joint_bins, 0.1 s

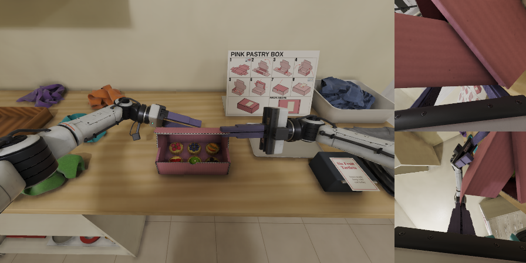R joints 69 49 -89 79 1 68 7, 477 -73 199, -12 99 7, -48 0 -88, 2. L joints 70 20 -83 37 -25 69 -42, 612 15 95, -1 -95 -31, 53 26 -80, 90. Torso joints 371. Base. Camera 153 0 505, 73 1 -69, 1 -100 0

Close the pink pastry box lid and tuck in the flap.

122 128 135 129 118 127 97 0 127 130 128 133 127 125 125 179 128 128 128 128
